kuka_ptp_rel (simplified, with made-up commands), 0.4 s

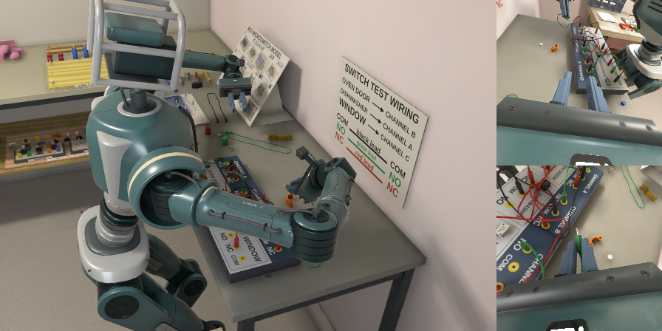R joints 96 50 -104 104 137 -56 78, 415 -82 952, -20 71 -67, 73 57 38, 10. L joints 97 76 -110 81 162 -91 76, 402 332 996, -17 -92 -35, -98 18 0, 27. Torso joints 353. Base. Camera -98 -1016 1750, 31 76 -57, 93 -35 3

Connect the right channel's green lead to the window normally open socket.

R: PTP_REL {A1 -3.07, A2 10.80, A3 8.53, A4 9.26, A5 -0.34, A6 -5.09, A7 -37.28}
R: GRIP(0.0)
L: PTP_REL {A1 -0.06, A2 -0.03, A3 -0.02, A4 -0.06, A5 0.02, A6 0.00, A7 -0.08}
